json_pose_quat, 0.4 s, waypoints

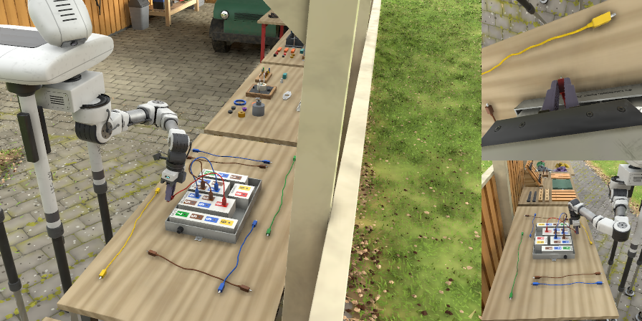R 499 33 51, -17 -13 -98, 2 99 -14, 12. Base. Camera 1152 -1315 1026, -24 84 -48, 96 28 2
{"arm": {"position": [0.499, 0.033, 0.051], "rotation": [0.084, -0.014, -0.994, 0.067], "gripper": 0.012}, "base": [0.000, 0.000, 0.000]}

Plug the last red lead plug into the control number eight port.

{"arm": {"position": [0.526, 0.012, 0.088], "rotation": [0.053, 0.093, -0.994, 0.002], "gripper": 0.000}}
